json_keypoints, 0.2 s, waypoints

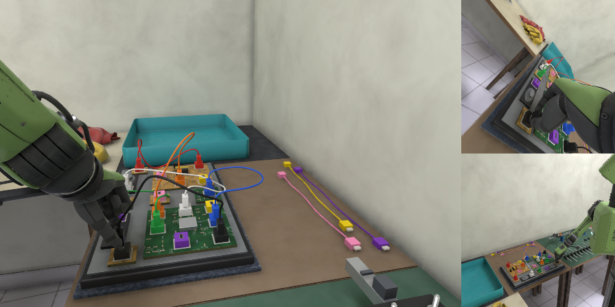R 273 -381 76, 20 -18 -96, 80 60 5, 6, tips 14 32 124, 16 61 126, 6 45 63, -10 43 56. Base. Camera -30 -741 359, 85 42 -32, 44 -90 -1
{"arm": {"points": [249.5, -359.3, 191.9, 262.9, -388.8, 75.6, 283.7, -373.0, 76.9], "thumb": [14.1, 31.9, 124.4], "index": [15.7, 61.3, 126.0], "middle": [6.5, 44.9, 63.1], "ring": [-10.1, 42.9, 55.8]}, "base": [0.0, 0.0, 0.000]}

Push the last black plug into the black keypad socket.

{"arm": {"points": [251.3, -354.3, 191.1, 267.1, -385.0, 75.8, 283.3, -373.3, 76.6], "thumb": [17.1, 52.2, 117.9], "index": [18.9, 40.6, 118.5], "middle": [6.4, 44.8, 62.6], "ring": [-10.0, 42.8, 55.9]}, "base": [-0.3, 0.0, 0.000]}
